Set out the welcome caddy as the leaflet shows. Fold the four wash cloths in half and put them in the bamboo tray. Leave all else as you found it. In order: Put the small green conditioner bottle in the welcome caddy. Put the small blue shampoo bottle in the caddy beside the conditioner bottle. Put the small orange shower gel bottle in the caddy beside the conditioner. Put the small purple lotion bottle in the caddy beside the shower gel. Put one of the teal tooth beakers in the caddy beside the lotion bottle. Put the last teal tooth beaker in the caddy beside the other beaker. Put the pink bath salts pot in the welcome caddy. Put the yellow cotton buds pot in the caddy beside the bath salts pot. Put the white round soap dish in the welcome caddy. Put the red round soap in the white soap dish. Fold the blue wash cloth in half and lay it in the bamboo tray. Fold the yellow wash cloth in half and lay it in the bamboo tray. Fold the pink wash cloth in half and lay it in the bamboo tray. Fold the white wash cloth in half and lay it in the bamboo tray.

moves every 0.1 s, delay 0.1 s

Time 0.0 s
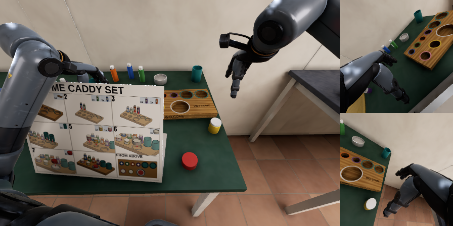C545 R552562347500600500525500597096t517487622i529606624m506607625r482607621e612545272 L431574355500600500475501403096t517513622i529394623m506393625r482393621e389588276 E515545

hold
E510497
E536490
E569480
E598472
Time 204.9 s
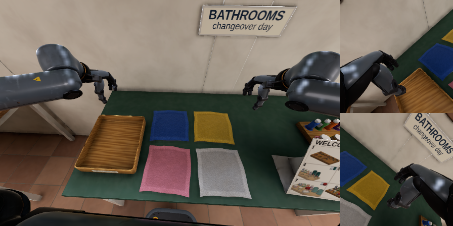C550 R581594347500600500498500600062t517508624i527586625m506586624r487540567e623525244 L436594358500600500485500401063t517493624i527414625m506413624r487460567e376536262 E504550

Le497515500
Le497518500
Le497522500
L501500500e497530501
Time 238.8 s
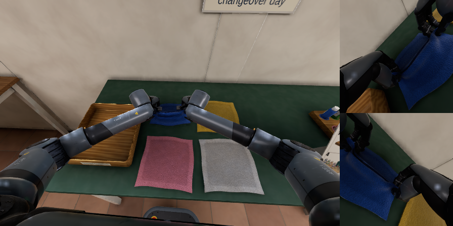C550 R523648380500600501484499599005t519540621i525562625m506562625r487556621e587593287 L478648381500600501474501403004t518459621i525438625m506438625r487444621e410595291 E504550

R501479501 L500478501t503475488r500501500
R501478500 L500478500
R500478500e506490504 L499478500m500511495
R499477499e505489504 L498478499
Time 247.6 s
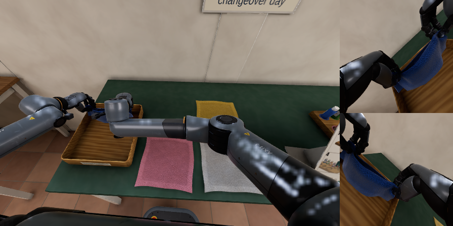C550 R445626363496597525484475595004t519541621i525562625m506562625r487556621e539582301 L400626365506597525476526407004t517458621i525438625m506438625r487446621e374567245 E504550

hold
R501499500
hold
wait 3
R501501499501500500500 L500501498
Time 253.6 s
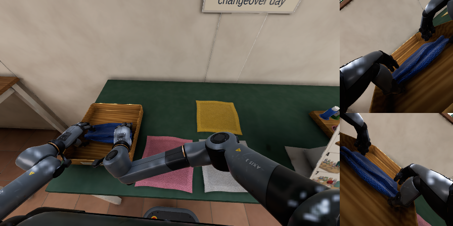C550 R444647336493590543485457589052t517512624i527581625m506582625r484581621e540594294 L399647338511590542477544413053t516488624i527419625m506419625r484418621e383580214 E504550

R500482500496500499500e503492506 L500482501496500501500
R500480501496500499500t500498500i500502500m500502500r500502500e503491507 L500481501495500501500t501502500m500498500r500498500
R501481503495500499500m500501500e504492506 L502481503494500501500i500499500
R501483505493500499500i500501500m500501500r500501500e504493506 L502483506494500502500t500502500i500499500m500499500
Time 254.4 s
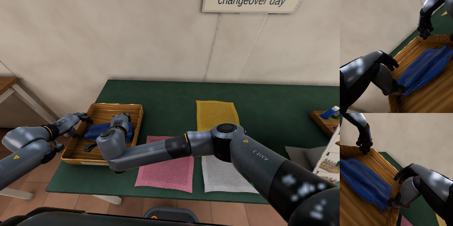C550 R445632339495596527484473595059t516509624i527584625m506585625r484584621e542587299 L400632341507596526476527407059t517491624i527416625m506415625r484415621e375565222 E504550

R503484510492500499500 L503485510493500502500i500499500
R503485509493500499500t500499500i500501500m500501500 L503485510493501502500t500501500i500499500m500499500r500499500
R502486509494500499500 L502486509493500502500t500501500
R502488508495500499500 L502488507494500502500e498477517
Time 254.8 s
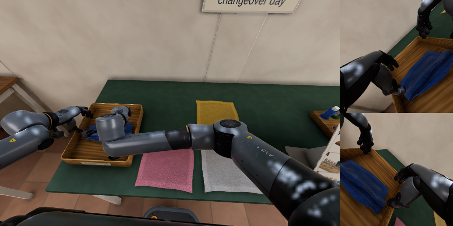C550 R446626342497598517484483597060t516508624i527585625m506585625r484586621e543585300 L401626344505598517475518405060t517492624i527415625m506415625r484415621e373557229 E504550

R501490505496500499500 L502491505496500501500
R501493503497500499500 L501493504497500501500
R501496502 L501496502
hold
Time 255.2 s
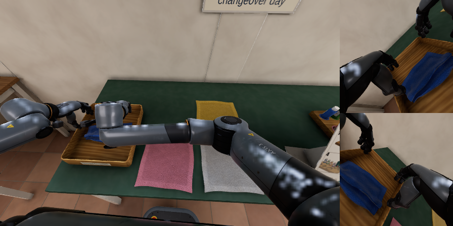C550 R446622344498599511483489598061t516508624i527585625m506586625r484586621e542583301 L402622346503599510475511404061t517492624i527415625m506414624r484414621e372550235 E504550

hold
hold
R499502499t501498500i500502500m500502500r500501500 L500501499t500502500i500498500m500498500r500499500
R499504498499500500500t501497500i500503500m500503500r500503500 L499503498499500500500t500503500i500497500m500497500r500497500
R499506497t500497500 L499505497
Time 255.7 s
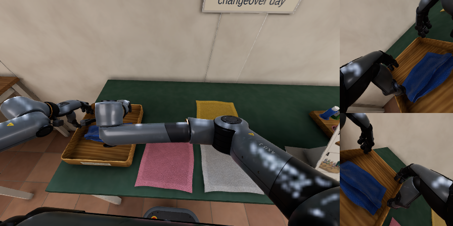C550 R446622345498599510483489598062t516508624i527586625m506586625r484586621e542583301 L402622347502599510475510404062t517493624i527414625m506414624r484414621e372549236 E504550

R498507497498500500500t500497500i500502500m500502500r500503500 L499507496499500500500t500503500i500497500m500497500r500497500
R498508496498500500500t500496500i500503500m500503500r500503500 L499508495498500500500t500503500i500497500m500497500r500497500
R497509495498500500500t500497500e497500499 L499509495
R497511495498500500500t500495500i500505500m500505500r500504500 L499510494498500501500t500505500i500496500m500496500r500496500
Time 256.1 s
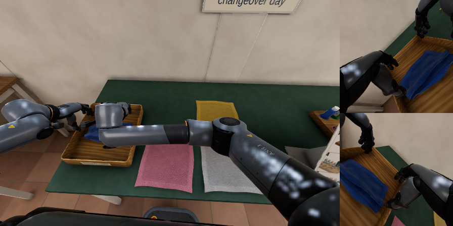C550 R446625343499600508484492598069t517504624i527589625m506589625r484590621e541584300 L401625345502600508475508404069t517496624i527410625m506410625r484410621e372549236 E504550

R497512495498500500500t500497500i500503500m500503500 L499512494497500501500t500503500i500497500m500497500
R497512494497500499500t500495500i501506500m500506500r499506500e496501499 L498512494t500506500i501495500m500494500r500494500
R497512494497500499500t500497500i500503500m500503500r500503500e496497501 L498512493498500500500t500503500i500497500m500497500r500497500
R496512495497500500500t500494500i501506500m500506500r499506500e496496501 L499512493497500501500t500506500i501494500m500494500r500494500
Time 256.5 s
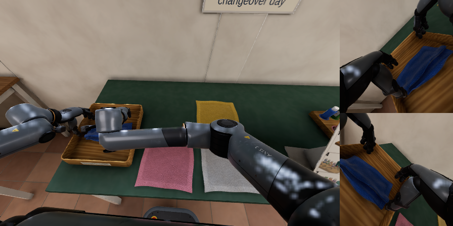C550 R444630341499600504483496599079t517499624i528594625m506594625r483595621e539585300 L401630342501600505475505403078t516501624i528406625m506406625r483406621e372550236 E504550

R496512495498500500500t500497500i500503500m500503500r500503500e496496501 L499512493497500501500t500503500i500497500m500497500r500497500
R497512494498500500500t500495499i500503501m500506500r499506500e496493503 L499511493498500501500t501505499i500497500m500494500r499494500
R497512494497500500500i500503500m500503500r500503500e496491504 L498512493498500500500i500497500m500497500r500497500
R497512495497500499500t500494499i501505499m500506500r499506499e495492503 L499512494497500500500t500505499i501495499m500494500r499494500
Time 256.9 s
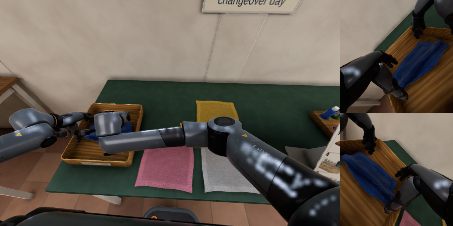C550 R443636338500600500483500599092t516493623i529601625m506601625r483601622e537582301 L400636339500600500475500403091t517507623i528400625m506399625r483399621e372550236 E504550

R498512496497500499500t500498500i500502500m500502500r500502499e495495501 L499512495t500502500i500498500m500498500r500499500
R498513496t501497499i500503499m500504500r500504500e496497500 L499512495498500501500t500504499i500496499m500496500r500496500
R499513497e497497500 L499513496m500497500
R499513497e497498500 L499513496
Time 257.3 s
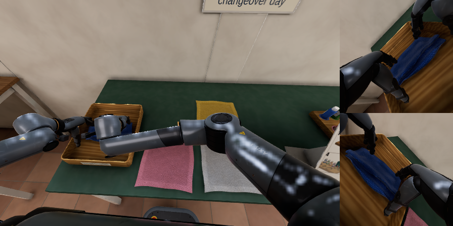C550 R442641336501600497484503599096t517489623i529604624m506605625r482605621e536580301 L399640337500600497475497403096t517511622i529396624m506395625r482396621e372551237 E504550

R499513498e497498500 L499513497
R499513499e496496501 L499513498
R500512499e497497501 L500511499
R500510499e498498500 L501509499
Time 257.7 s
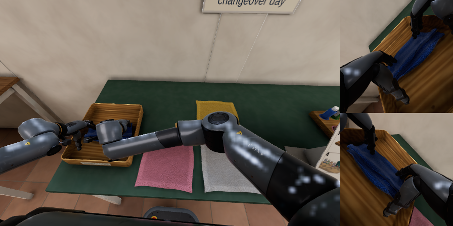C550 R441647336501600497484503599096t517487622i529606624m506607625r482607621e534579301 L399646335500600497475497403096t517513622i529394624m506393625r482393621e372556237 E504550

R500508499e497497500 L501508499
R500506500e497498500 L500506499
R500505500e499501499 L500505499
Re500502499 L500503499
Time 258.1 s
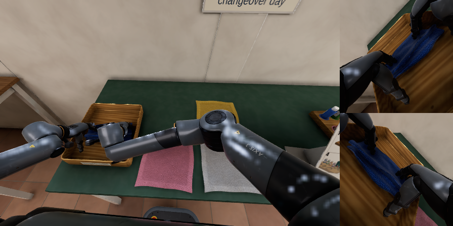C550 R441651335501600497484503599096t517487622i529606624m506607625r482607621e533578301 L399650335499600497475497403096t517513622i529394624m506393625r482393621e372559236 E504550

hold
L500502500499500500500
R500501500
hold
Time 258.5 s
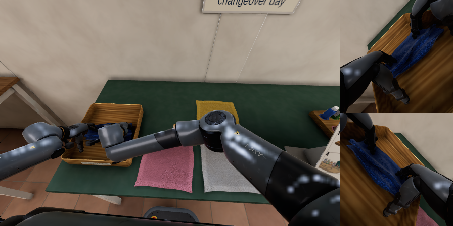C550 R441651335501600497484503599096t517487622i529606624m506607625r482607621e533578301 L399650335499600498475497403096t517513622i529394624m506393624r482393621e373560236 E504550

hold
hold
hold
hold
hold
Li500499500
Lm500501500
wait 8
Lm500500501
hold
hold
hold
hold
Li500501500
hold
hold
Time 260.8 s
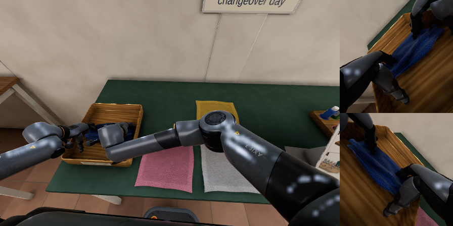C550 R441651335501600497484503599096t517487622i529606624m506607625r482607621e533578301 L399650335499600498475498403096t517513622i529394623m506393625r482393621e372560236 E504550

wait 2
R500501501 L500502500i500501500
R500501502 L500502502i500502500
R501501504 L500502504i500503501
R501501505 L501502506i500504501
R501501506 L501502507i499506502m500499499
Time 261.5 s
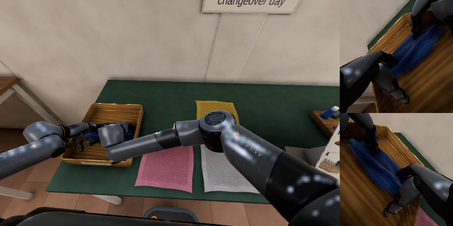C550 R441651336501600497483503599096t517487622i529606624m506607625r482607621e533578301 L399650337499600498475498403096t517513622i529396623m506394625r482393621e372561237 E504550

R501501507m500501499 L501502508
R501501507 L500502508i499506502
R501501506 L500502508m500498500
R501501506m500501500 L501502507m500497500
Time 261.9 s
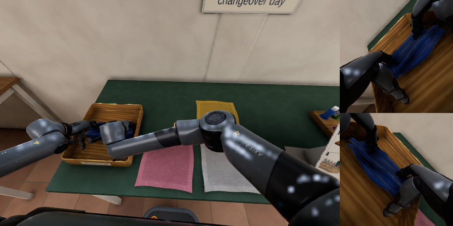C550 R442651338501600497483503599096t517487622i529606624m506607624r482607621e533578301 L399650340500600498475498403096t517513622i528401625m506394624r482393621e373562239 E504550

R501501506 L501502507
R501501506 L500502507
R501501505m500500501 L500503507i500501500m500497500
R501501504 L500503506
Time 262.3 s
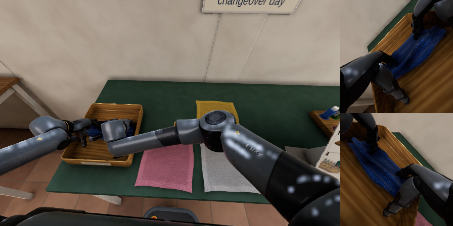C550 R442651341501600497483503599096t517487622i529606624m506607624r482607621e533578301 L400650343500600498474498403096t517513622i528403626m506394624r482393621e373564242 E504550

R501502504 L500502504i500500499
Lm500497500
Li500501500
R500501500 Li500503502
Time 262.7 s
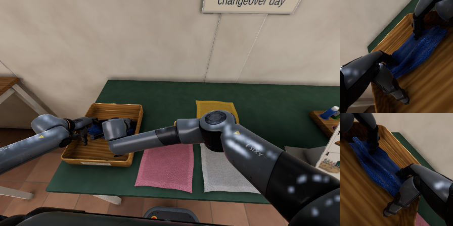C550 R442651342501600497483503599096t517487622i529606624m506607625r482607621e533578301 L400650344500600498475498403096t517513622i528403625m506393625r482393621e373565243 E504550

Rm500501500 Li500504502
Li500503500
Li500501499
Li500500499
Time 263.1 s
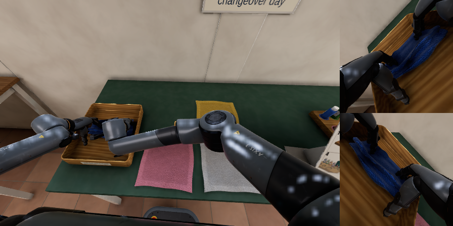C550 R442651342501600497483503599096t517487622i529606623m506607625r482607621e533578301 L400650344500600498475498403096t517513622i528403626m506392625r482393621e373565243 E504550

Li500501500
hold
Li500502501
Lm500499499
R500501501 Li500503501
R500498501499501500500 L499499500498500500500
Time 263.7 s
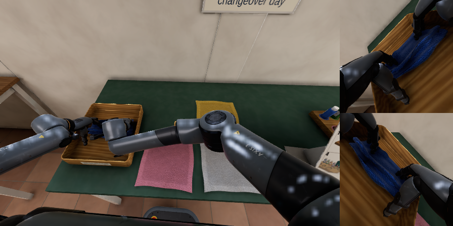C550 R442651342501600497483503599096t517487622i529606623m506607625r482607621e533578301 L400650344500600498475498403096t517513622i528403626m506392624r482393621e373565243 E504550

R500495501498501500500e500494503 L499496500m500499500
R500493501e500490504 L500494500498500501500
R500493500t500503501i500498501m500497500r500497500e500490504 L501493500t500497501i500498500m500503501r500503500
R500495500 L500495501t500496501i500499500m500503501r501508500
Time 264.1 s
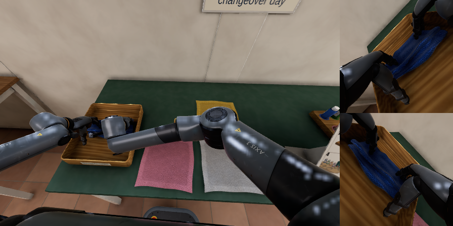C550 R442649342501600496484504599096t517488622i529606624m506607625r482606621e533575302 L400648344499600496475495403096t517513622i528404626m506392624r482394621e373562243 E504550

R501498501t500505502i500498501m500497500 L499498501t500491503i500501500m500504501r501509500
R500500502t499505501i500497501m500501500r500495500 L499499502t500497501i500497499m500505500r500502500
R500500503501500500500t500510502i500495501m500499500r501494500 L499500503501500500500t500496501i500498499r500502500
R500500502t500502500i500499500m500497500r500499500 Lt500498500m500504500
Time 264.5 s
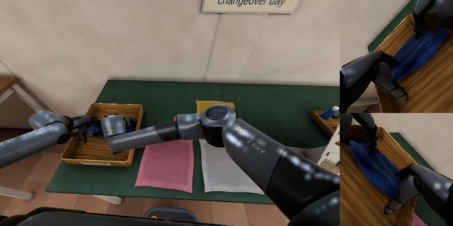C550 R442648342501600496484504599094t517492623i529602625m506605625r483601621e533575303 L400647345499600496475495403090t517507624i528402626m506397625r483400621e373562244 E504550

R501500502t500501500i500497500m500492500r500496500 L500500502t500496500i500503500m500505500r500505500
Ri500500499m500495500 Lt500497500
R501500502t500504500i500498499m500495500 L500500502t500497500i500503500m500504500r500505500
R501500502t500507500i500497498m500495500r500496500 Lt500497500i500503500m500505500
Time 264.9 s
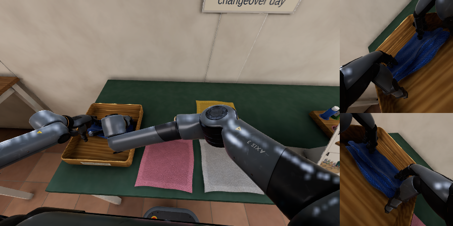C550 R442648343501600497484503599082t517497625i528593627m506598625r483597621e533575303 L400647346499600496475496403081t517502624i528405625m506403625r483406621e373563244 E504550

R501500502501500501500t500506499m500495500r500496500 L499500502t500497500m500505500r500505500
R500500502t500502499i500499497m500495500r500496500 L499500502501500500500t500497500i500503500m500505500
R500500502t500502500i500496499m500495500r500496500 Lt499497500i499505500m500505500r500505500
Rt500504500i500496500m500495500r500496500 L499500501i500502500m500505500r500504500
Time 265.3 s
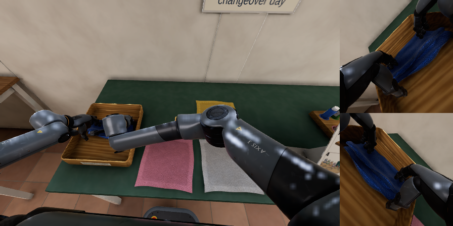C550 R443648344500600497484503599072t517502624i528590625m506592625r483592621e533575303 L399647346499600497475497403074t517498624i528408625m506409625r484410621e373563244 E504550

R501500501i500495500m500495500r500496500 L499500502t500495500i500505500m500505500r500505500
R501500502i500496500m500495500r500496500 L500500503t500492500i500502500m500505500r500505500
R501500502501500500500t500506500i500496500m500495500r500496500 L500500502501500499500t500491500i500505500m500505500r500505500
R500500502t500504500i500495500m500495500r500495500 L499500502t500493500i499508500m500505500r500505500
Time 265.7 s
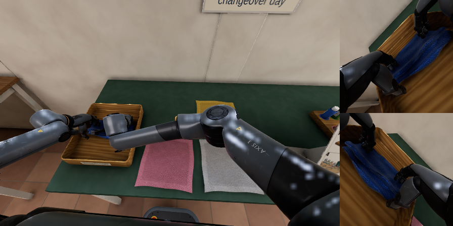C550 R443648345500600498484502599062t517506624i527584625m506586625r484587621e534575303 L399647347499600497474497403062t517492624i527413625m506415625r484416621e373564245 E504550

R500500502t500506500i500495500m500495500r501493500 Li499509500m500505500r500505500
Ri500495500m500495500r500495500 L500499502i500503500m500505500r500504500
R501500502t499506500i500495500m500495500r500495500 L500500502t500495500i500505500m500505500r500505500
R501500502t499503500i500495500m500495500r500495500 L500500502t500497500i499506500m500505500r500505500
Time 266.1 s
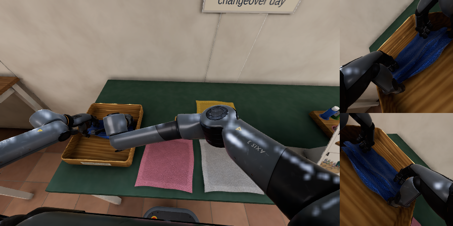C550 R443648346500600498484502599048t517513624i526578625m506579625r484580621e533575303 L399648348500600498475498403048t517486624i526421625m506422625r485423621e373564245 E504550

R501500503501500500500t500506500i500495500m500495500r500495500 L500500502501500500500t500496500m500505500r500505500
Rt500504500i499495500m500495500r500495500 L499499502t500496500i499506500m500505500r500505500
R501500501t500504500m500495500r500495500 L499500501t500495500m500504500
R501502501t500504500r500496500 L500502501t500495500
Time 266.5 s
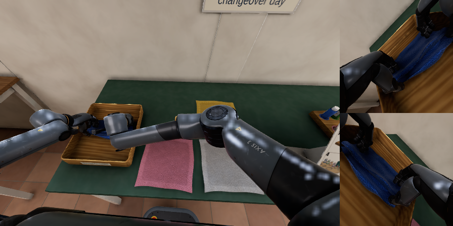C550 R443648347500600499484501599038t517518624i526572625m506573625r485574621e533575303 L398647349500600499475499403037t517482624i526428625m506427625r485428621e373565245 E504550

R500504501t500503499i500497499 L500504500t500493498i499506498m500503499r500505500
R500504500t501509498i499493499m500497499r501493500 L500505500t500498499i500500499m500501499r500499500
R500504500t500502500i500500501m500499500r500499500 L500506500m500499500r500499500
R500504500t500502500i500500501m500499500r500496500 L500505499m500499501
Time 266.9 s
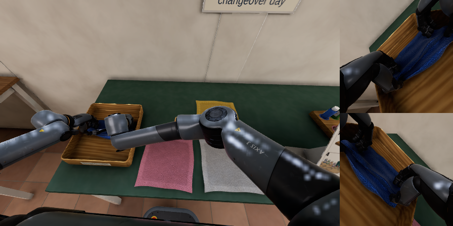C550 R443650347500600499484501599027t517525623i525567624m506570624r486568621e533575302 L398649349500600499475499403029t517476623i525432624m506430624r485430621e373566245 E504550

R500504500t500505499i500498499m500497499r500496500 L500504499
R501503500i500496499r501494500 L500503500
Rt500503500i500498499m500498500
R500501500t500499501 Li500499501
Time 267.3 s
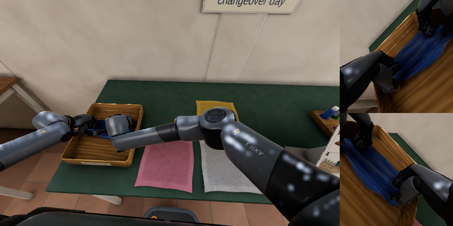C550 R443651347500600499484501599021t517529622i525566624m506567623r486564621e533576302 L398650349500600499474499403031t517477623i526430624m506430625r485429621e374567246 E504550

Li500498501
Rr500499500 Lm500499500
Rm500499500
Rt500499500 Li500501500m500501500r500502500
Rt500498500i500501500m500501500r500502500 Lt500494499i500504499m500502500r501506500
Rt499500500i500502500r500503500 L500501500t501485497i499508498m500504499
Rt500505499i500499500m500499500r500500499 L500500499t502475493i499514496m500507498r500504500
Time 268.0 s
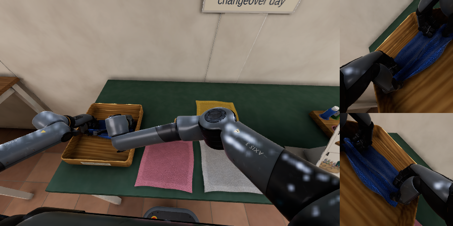C550 R443651347500600499484501599023t517527623i525566624m506567624r486564621e533576302 L398650349500600499474499403023t517472622i525434624m506432624r486434621e374567246 E504550

Rt501513497i500495499m500497499r500499500 Lt503472490i499517495m500509497r500503500
Rt502523492i499489497m500494498 Lt503479492i499514496m500508498r500503500
Rt503528488i499485495m500492497 Li499513496m500507499r500504500
Rt502520491m500493498r500499500 Lt502484493m500507499r500504500
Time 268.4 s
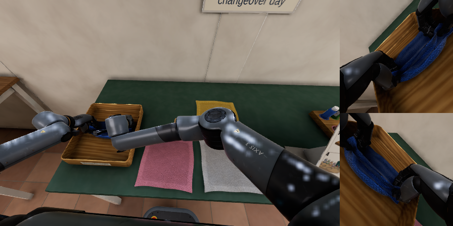C550 R443651347500600499484501599004t518542619i525561623m506564623r486563621e533576302 L398650349500600499475499403005t518460620i525439623m506437623r486437621e374567245 E504550

Rt502516493i499488496m500493498r500498500 Lt502481492i499516495m500508498r500504500
Rt502516493i499487496r500498500 Lt502480491m500508497r500504500
Rt502517493i499486496m500492498r500498500 Lt503479490i499517494m500509497
Rt502518492i499485495m500492498r500497500 Lt503478490i499518493m500509497r500503500
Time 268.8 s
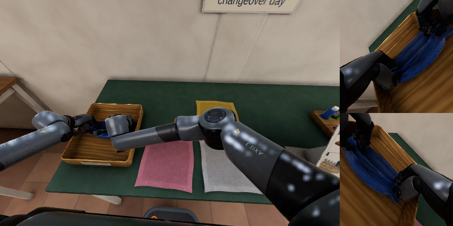C550 R443651347500600499484501599001t518544619i525561623m506562623r486561621e533576302 L398650349500600499475499403004t518460620i525440624m506439624r486442621e374567245 E504550

Rm500491498 Lm500509497
Rt503519491i499484494m500490497r500497500 Lt503477489
Li498519493m500510496r500502500
Rt503520490i499483494
Rm500490496r500498500 Lt503476489
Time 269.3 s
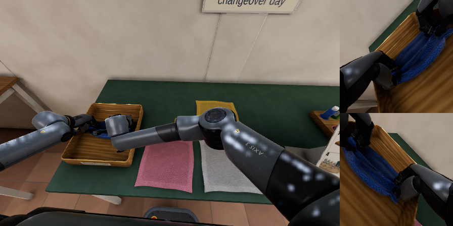C550 R443651347500600499484501599000t518544620i525560624m506561624r487557621e533576302 L398650349500600499475499403003t518460621i525440624m506440624r487445621e374567245 E504550

Rt503521490 Li498519492m500510496
Lr500501500
Ri499483493m500490496 Lt503475488i498520492
Lm500511496
R500500500m500489496 L500500500
R500498500 L500498500r500501499
R500496501t503522489 L500496500t503474488i498520492m500511495r500502499
R500493501i499482493r500499500 L500494501
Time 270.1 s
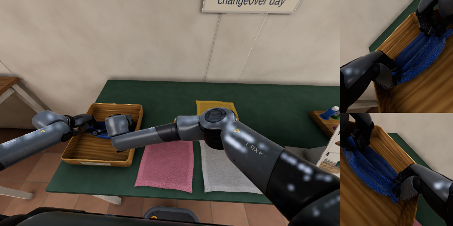C550 R443651347500600499484501599000t518544620i525560624m506561624r487556621e533576302 L398649349500600499475499403003t518460621i525441625m506441625r487447621e374567245 E504550

R501490501 L500491501r500501500
R501488501 L500488501t503473487i498521491
R501487501e503491504 L500487502r500501500
R500486502e501486505 L500486503501500500500e498487502
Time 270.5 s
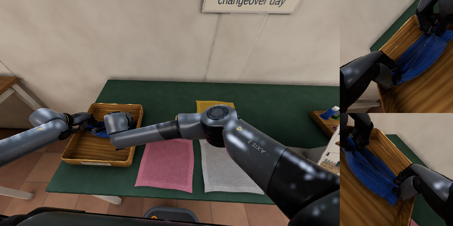C550 R443646347500600499484501599000t518544620i525560624m506560625r487555621e534573303 L398645349500600499475499403003t518460622i525441625m506441625r487448621e373563246 E504550

R500486503e500486505 L501486503m500512495
R501487504501500500500e501489504 L501487503
R501487504e500491504 L500487504
R500488505e500490503 L500487506
